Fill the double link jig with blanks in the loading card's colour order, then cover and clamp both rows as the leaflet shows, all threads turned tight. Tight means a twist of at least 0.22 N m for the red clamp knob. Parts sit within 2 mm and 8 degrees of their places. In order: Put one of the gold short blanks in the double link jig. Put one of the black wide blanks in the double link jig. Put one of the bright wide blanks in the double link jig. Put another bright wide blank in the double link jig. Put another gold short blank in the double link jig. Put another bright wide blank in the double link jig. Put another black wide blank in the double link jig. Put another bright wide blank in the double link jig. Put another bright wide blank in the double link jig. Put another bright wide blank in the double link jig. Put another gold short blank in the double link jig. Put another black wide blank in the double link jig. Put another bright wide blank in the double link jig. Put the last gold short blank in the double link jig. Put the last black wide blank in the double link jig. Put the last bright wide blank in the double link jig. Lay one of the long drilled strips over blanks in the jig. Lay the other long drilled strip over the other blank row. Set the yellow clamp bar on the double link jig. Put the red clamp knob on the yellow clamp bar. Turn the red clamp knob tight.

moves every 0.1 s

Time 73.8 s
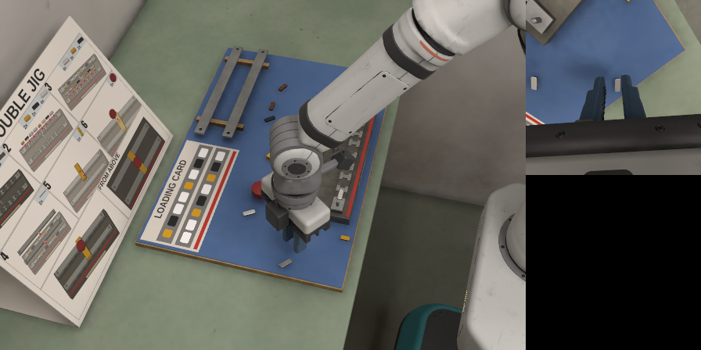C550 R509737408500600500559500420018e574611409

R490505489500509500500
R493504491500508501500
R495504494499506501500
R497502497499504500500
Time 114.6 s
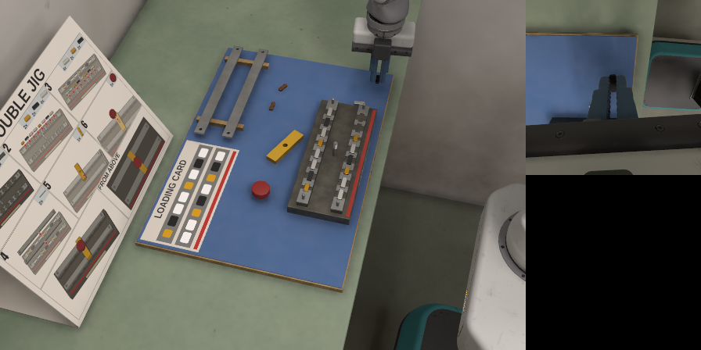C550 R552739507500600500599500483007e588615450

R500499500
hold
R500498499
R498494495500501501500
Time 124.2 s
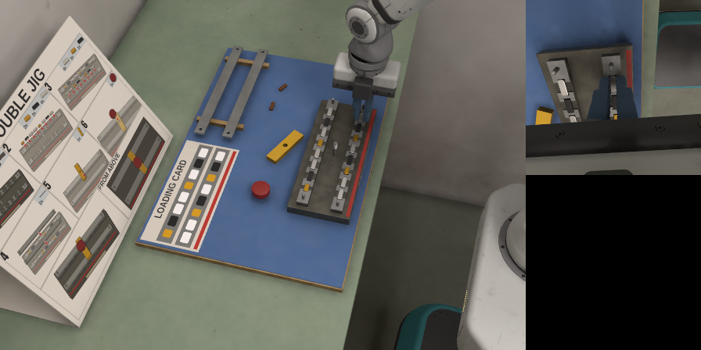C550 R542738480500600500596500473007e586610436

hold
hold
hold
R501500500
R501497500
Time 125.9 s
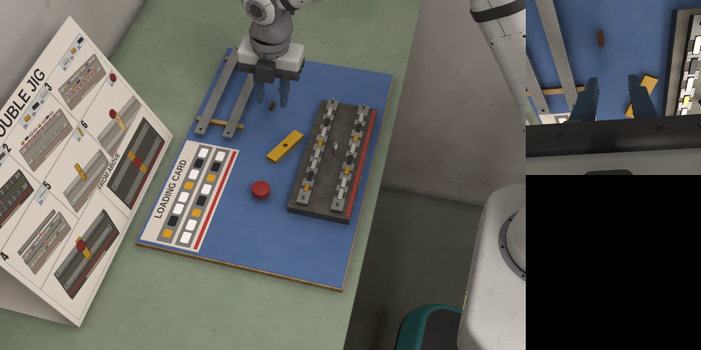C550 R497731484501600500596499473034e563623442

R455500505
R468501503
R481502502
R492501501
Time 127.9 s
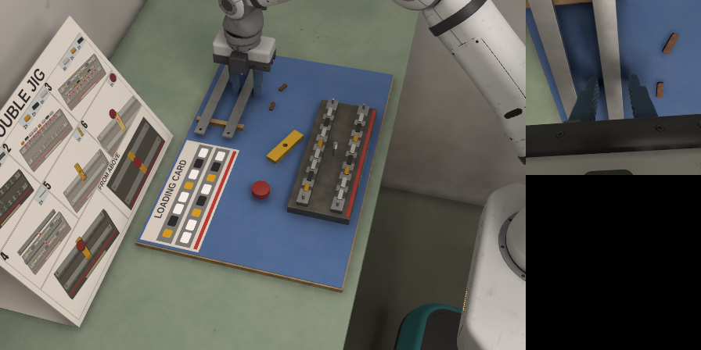C550 R487743503500600500596500473034e552638455

hold
hold
hold
hold
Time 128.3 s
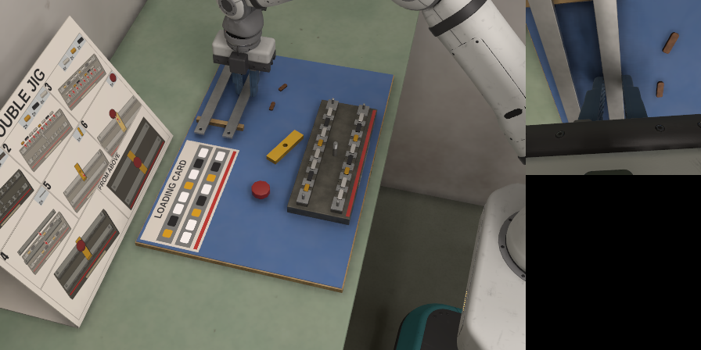C550 R487743503500600500596500473020e552638455

hold
R500499500
R500496500
R500492500
R500484500
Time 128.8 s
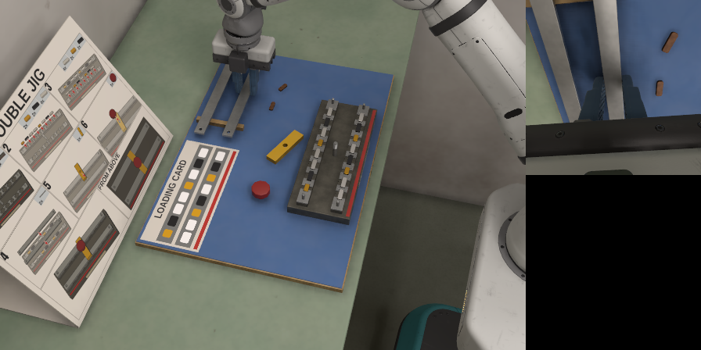C550 R487742503500600500596500473019e552638455

R500480500
R500483500
hold
hold
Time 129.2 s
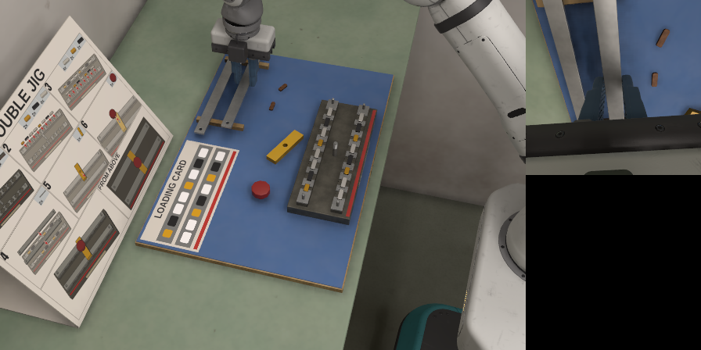C550 R487736503500600500596500473019e554636454

hold
R505497495
R510495488
R519492476
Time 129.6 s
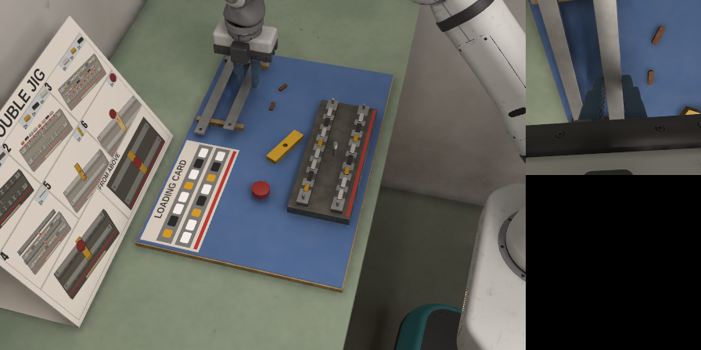C550 R489736501500600500596500473019e555633452

R527491466
R535492457
R539493451
R541494448
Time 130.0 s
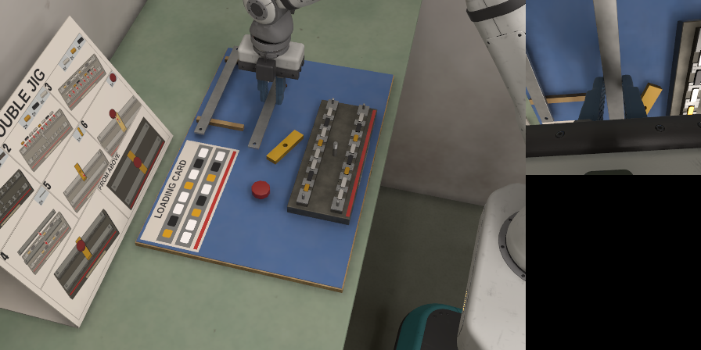C550 R502733485500600500596500473019e566621442

R540495449
R537497453
R532499460
R523501471
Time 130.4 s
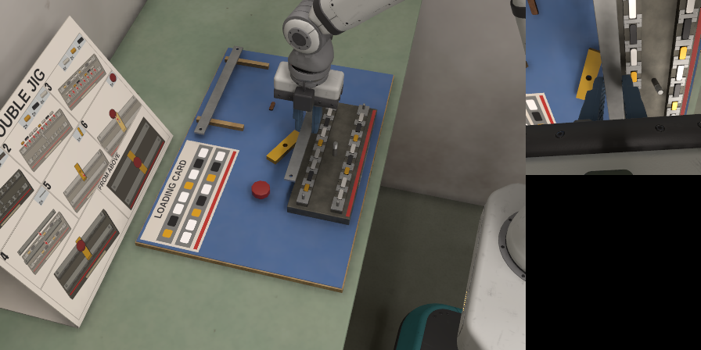C550 R517732466500600500596500473019e578612430

R514502482
R506505492
R502506498
R500504500
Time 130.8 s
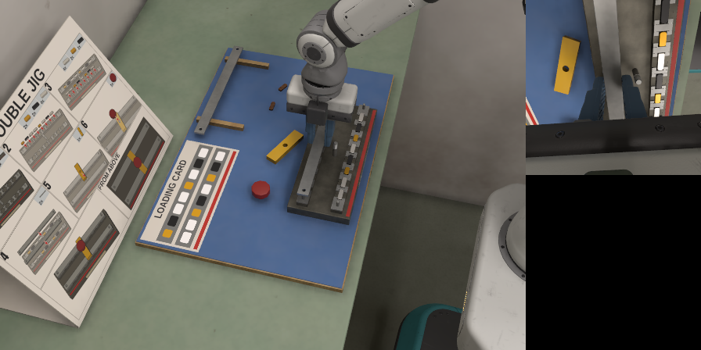C550 R521734461500600500596500473019e580611428

hold
hold
hold
R500501500
R500502500
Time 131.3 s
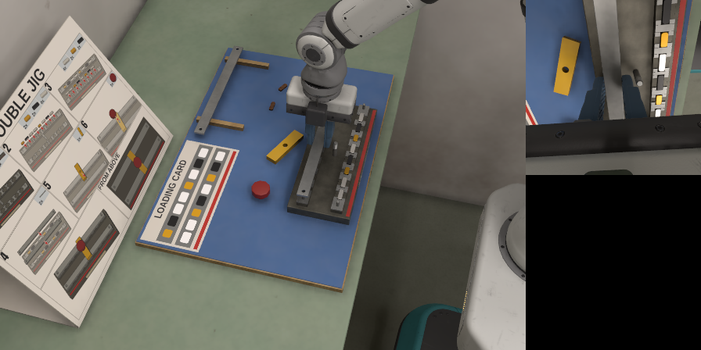C550 R521734461500600500596500473019e580611429

R500503500
R500503500
R501503500
R501503500
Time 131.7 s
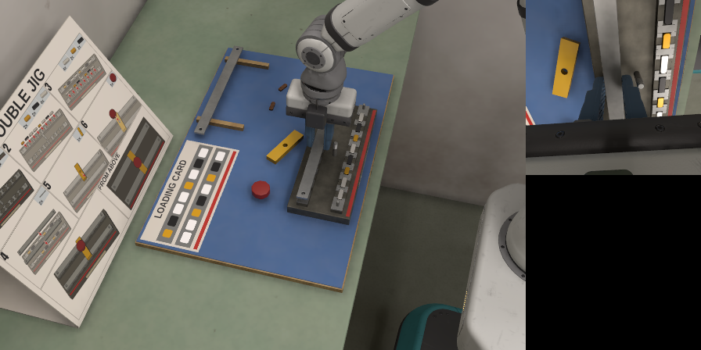C550 R521736461500600500596500473019e579611429

R500503500
R500504500
R500504500
hold
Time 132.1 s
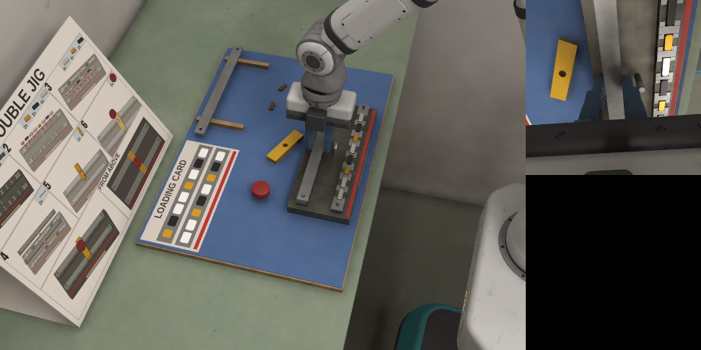C550 R521738461500600500596500473019e577612430

hold
R500500500
hold
R500500500500500500510
R500500500500500500507
hold
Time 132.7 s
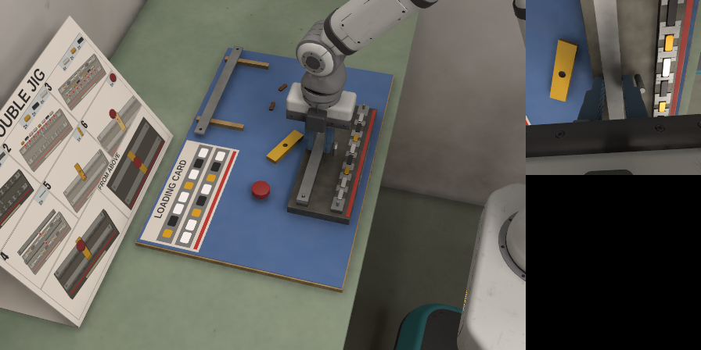C550 R521738461500600500596500473025e577612430

hold
R500499500
R500495500
R500490500
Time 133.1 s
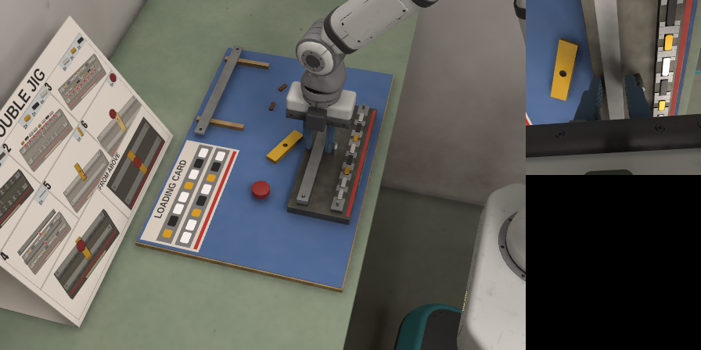C550 R521737461500600500596500473026e578612430

R501485500
R500483500
R497484502
R493488504500500500508
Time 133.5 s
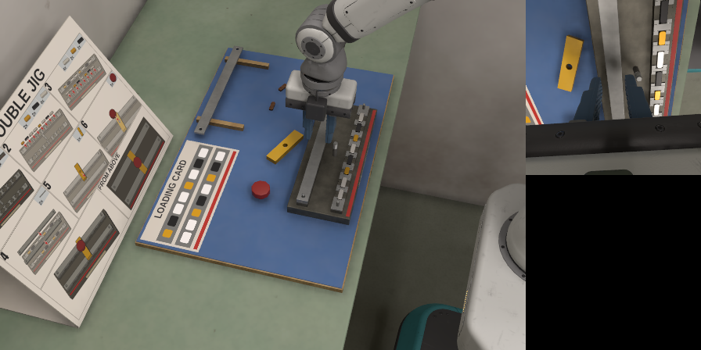C550 R520731461500600500596500473026e581610428

R488491507
R484493508
R479495511
R477497512500501500500
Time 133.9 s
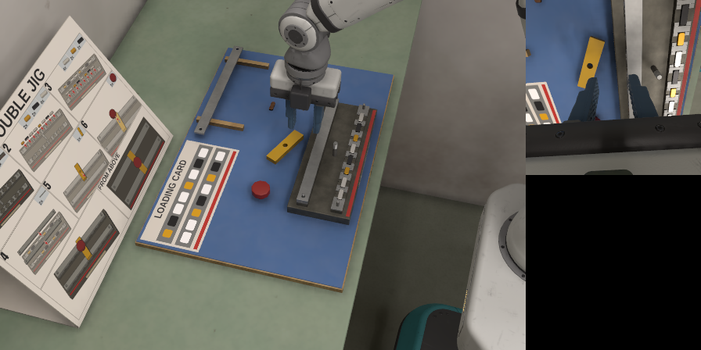C550 R513728465500600500596500473034e578611429

R476498513
R477499512
R477500512
R477500512
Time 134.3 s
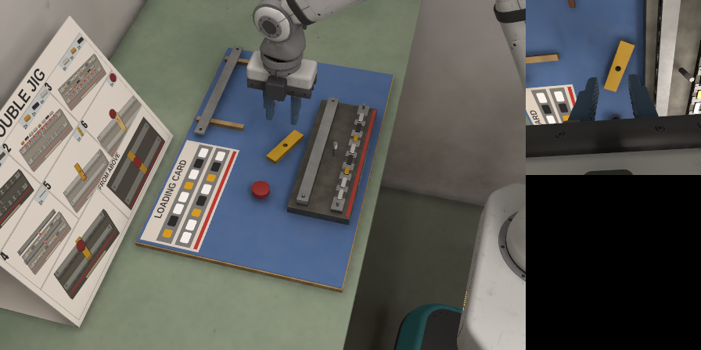C550 R504728470500600500596499472034e571615433

R477501513
R477501513
R477502513
R476502512
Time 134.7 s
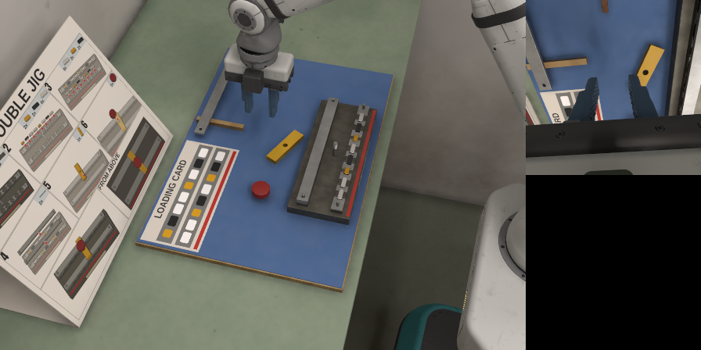C550 R494728475501600500596499472034e564620437

R477502512
R477502512
R477502512
R476502512
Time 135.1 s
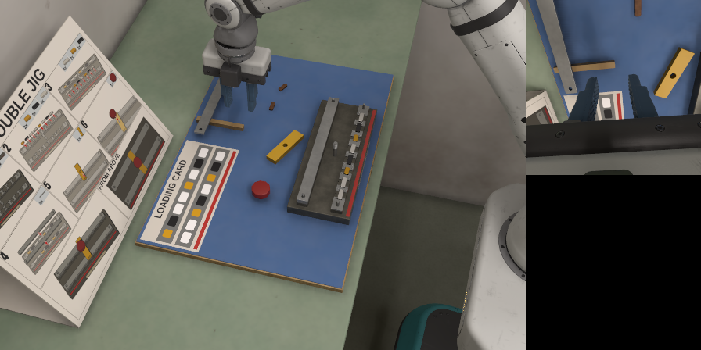C550 R484729480501600500596499472034e557626440

R477503513
R477503513
R477503513
R478502511
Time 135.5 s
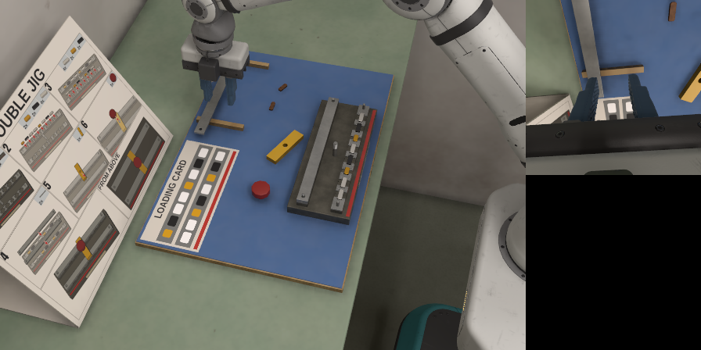C550 R474731486500600500596500472034e550634444

R480503510
R483503509
R488503506500501501500
R494502504
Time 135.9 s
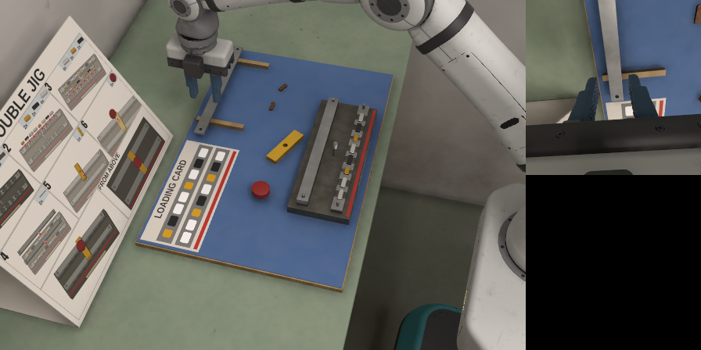C550 R468732489500600500596500472034e545640447

R498500502
hold
hold
hold
R502500506
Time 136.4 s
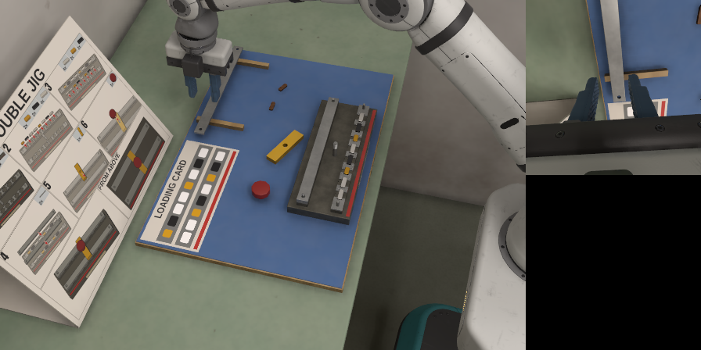C550 R468732489500600500596500472034e545640447

R505502515500499500500
R511507530
R515513540500499500500
R513517536
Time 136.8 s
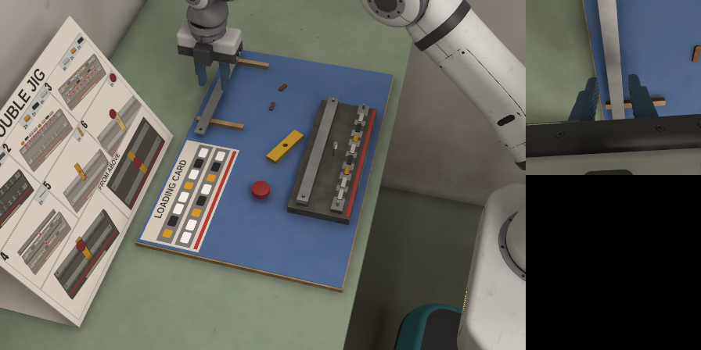C550 R472736502500600499596500473034e546643453

R508518524500499500500
R503516510
R502514503
R501510500
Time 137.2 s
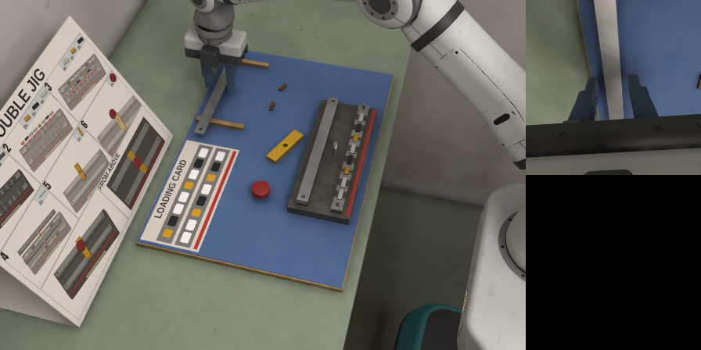C550 R474742506500600499596500474034e545647457

R500506500501500500500
hold
hold
hold
R500500500500500500466
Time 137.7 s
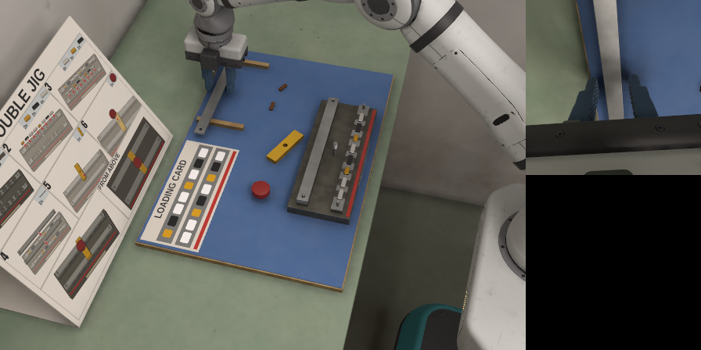C550 R474743506500600500596500474034e544648457

hold
hold
hold
hold
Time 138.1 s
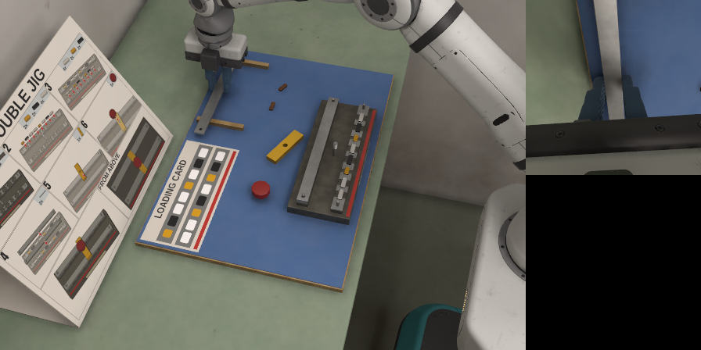C550 R474743506500600500596500474019e544648457

hold
R501498500
R501494500
R500488500
R500480500
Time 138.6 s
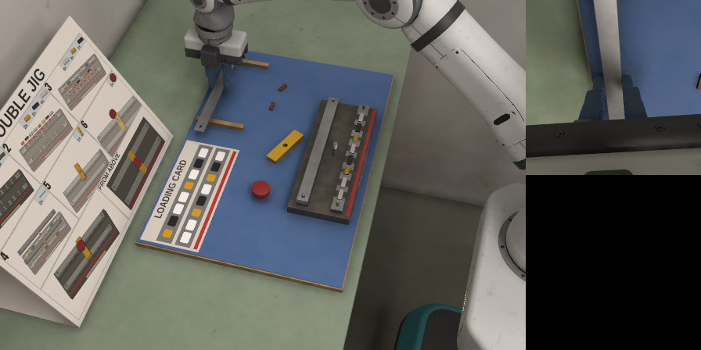C550 R474741506500600500596500474019e545647457

R500480500
hold
R500497500
hold
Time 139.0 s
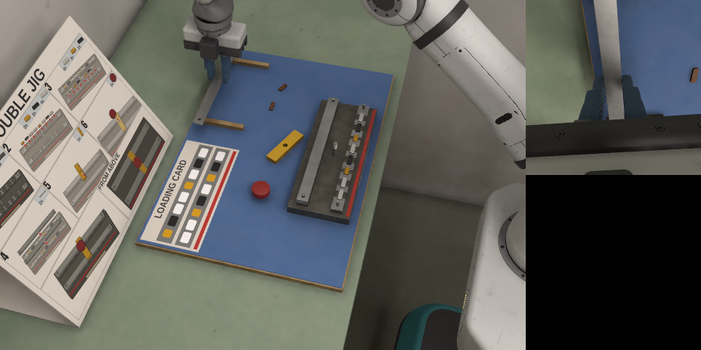C550 R474737506500600500596500474019e546645456

hold
R505497496
R512495490
R523493481
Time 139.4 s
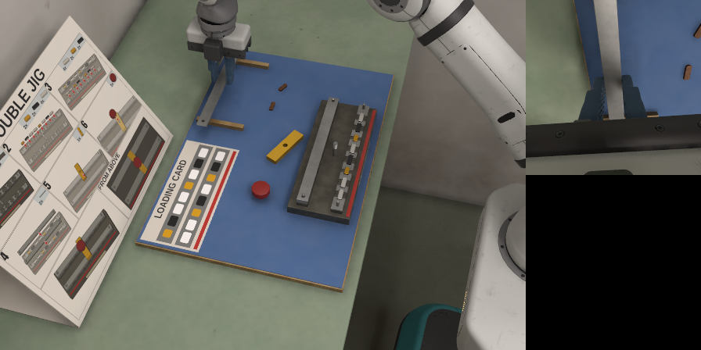C550 R477736503500600500596500474019e547643455

R533492474
R542491467
R548491462
R550491459
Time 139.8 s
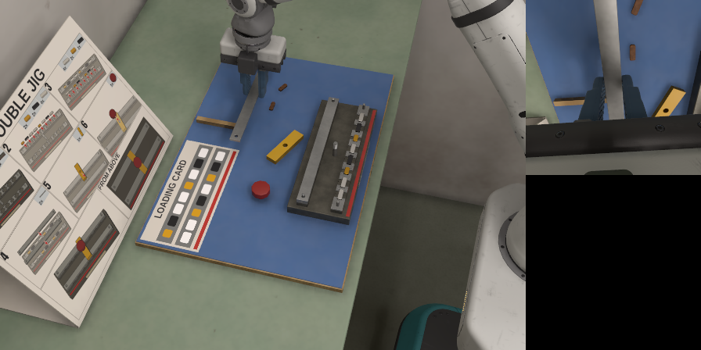C550 R494733490499600501596501474019e559627446

R550492459
R550492460
R550493460
R550495460
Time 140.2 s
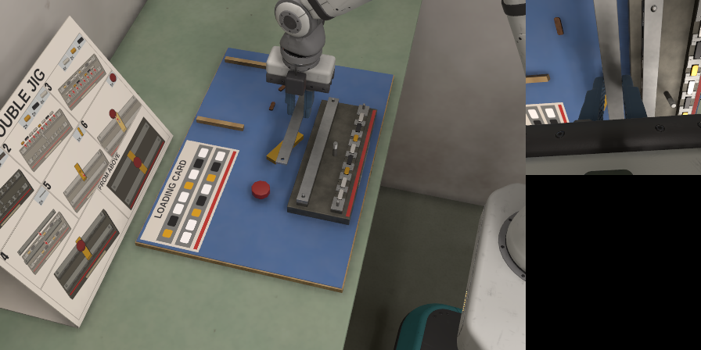C550 R512730475499600501596501474019e575614435

R549497460
R545499464
R539501469
R527506478
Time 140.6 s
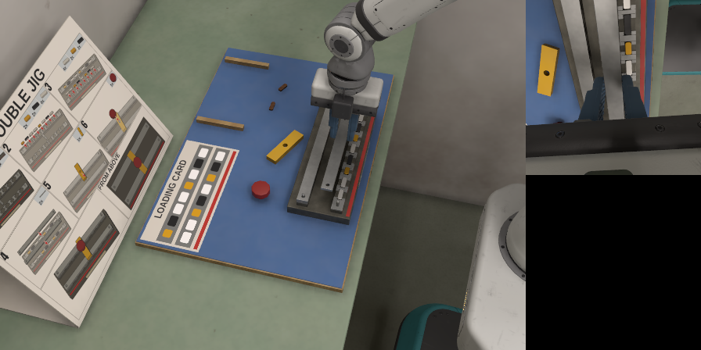C550 R533730460499600501596501474019e589607425

R517509486
R508510493
R502508498
R500505500
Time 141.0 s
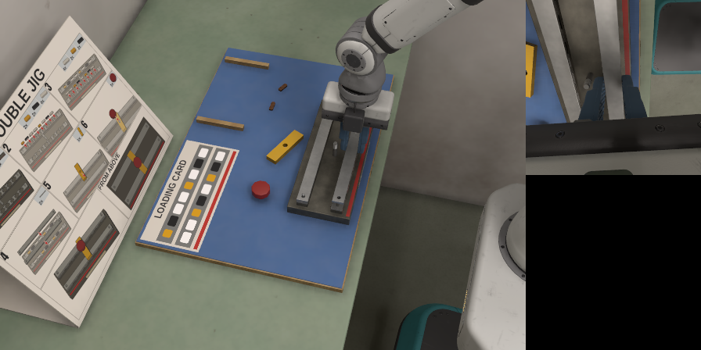C550 R536734457500600500596500474019e590607424

hold
hold
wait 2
R500501500
R500503500
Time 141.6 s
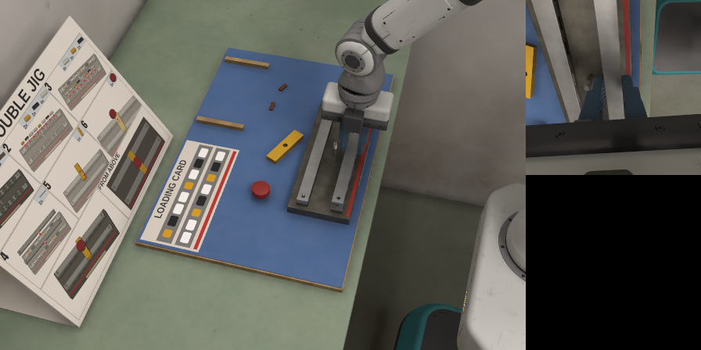C550 R536735457500600500596500474019e589607424

R500503500
R500502500
R500503500
R500504500
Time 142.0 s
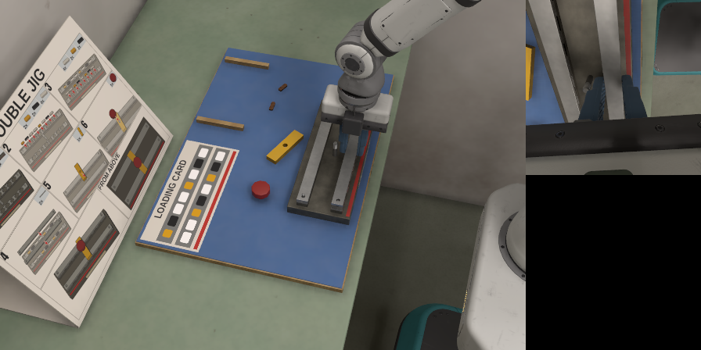C550 R536736457500600500596500474019e588607425

R500504500
R500504500
R500503500
hold
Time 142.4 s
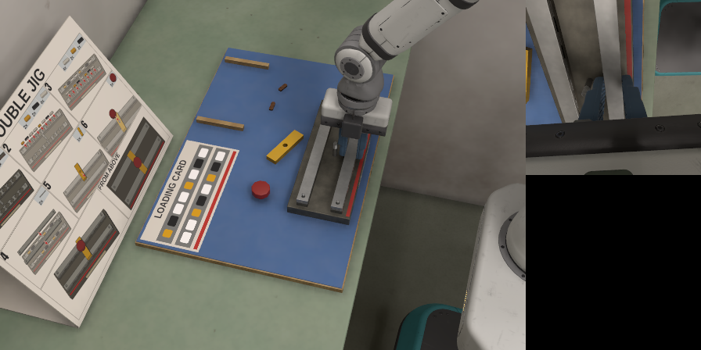C550 R536738457500600500596500474019e587608426

hold
hold
R501500500500500500510
R501500500500500500507
hold
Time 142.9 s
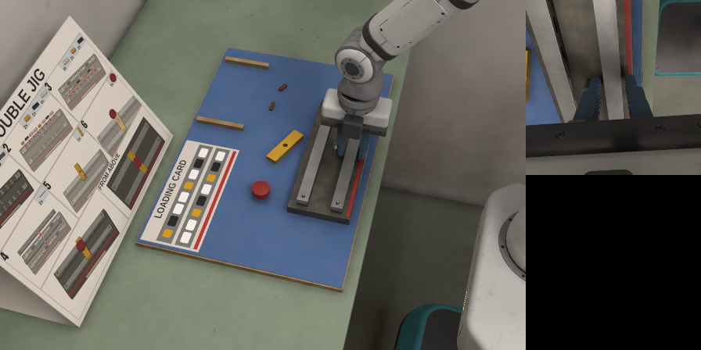C550 R536738457500600500596500474029e587608426

hold
R500499500
R500495500
R500490500
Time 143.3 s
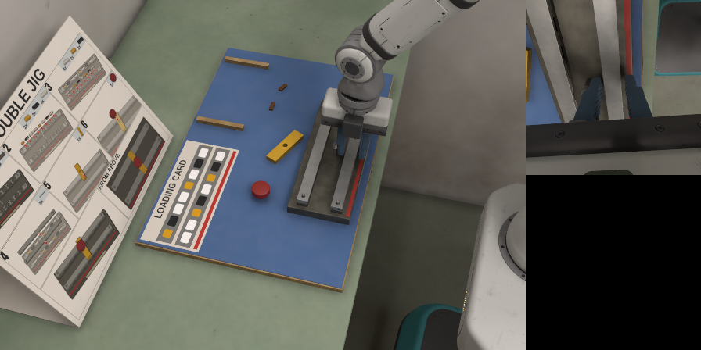C550 R536737457500600500596500474026e587608426

R500485499
R499483500
R498484501500501500500
R497488502500503500508
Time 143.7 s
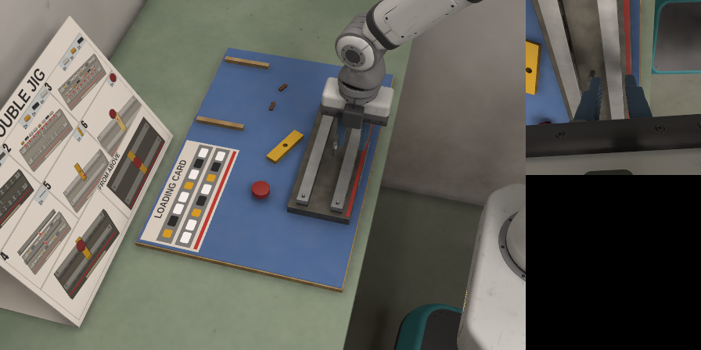C550 R535731457500600500596500473026e592606423

R494491502500504500500
R491493503499504500500
R488496504499504500500
R487498505500505500500
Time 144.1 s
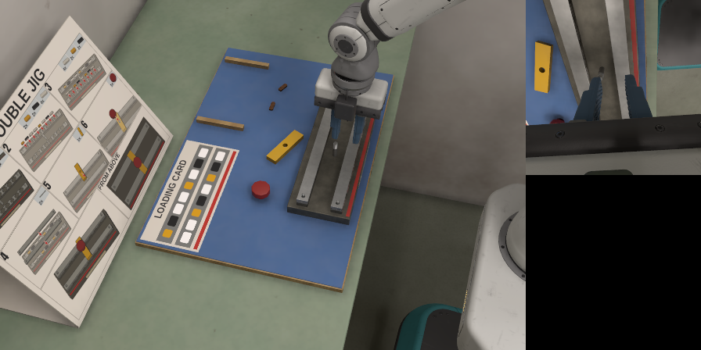C550 R532728458500600500595500468030e591606423

R487498505500505500500
R487499505500505500500
R487500505500505500500
R487501505500505500500
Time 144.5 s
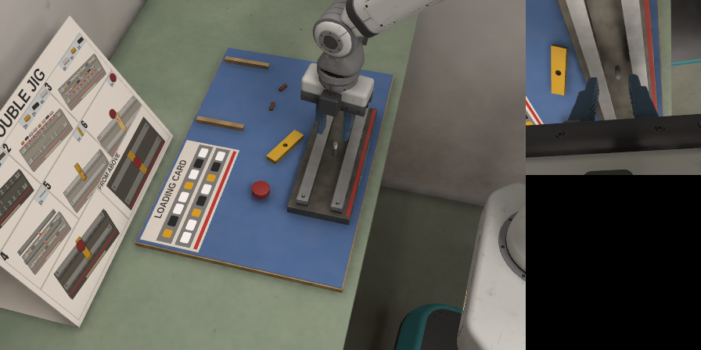C550 R526728460500600500592500461034e587608425

R487501505500505500500
R487502505500505500500
R487503504500504500500
R487503505500504500500
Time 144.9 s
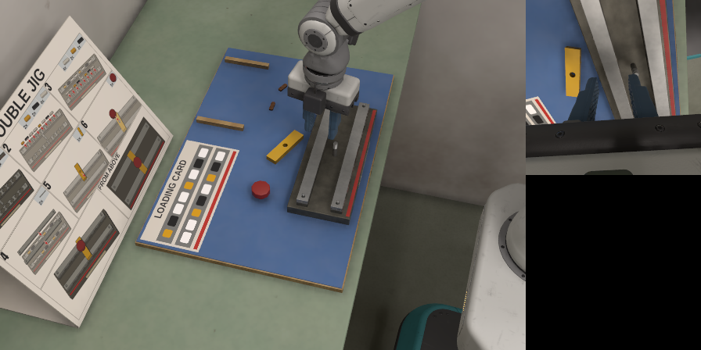C550 R521729462500600500589500455034e583609427

R488503505500505500500
R487503505500505500500
R487504504500505500500
R487505505500505501500
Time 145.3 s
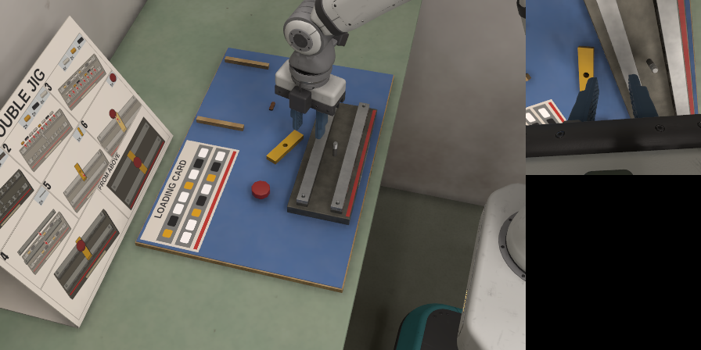C550 R516730464500600500586499449034e578612430

R488506505500505501500
R487506505500504500500
R487507505500504500500
R487508505500505500500
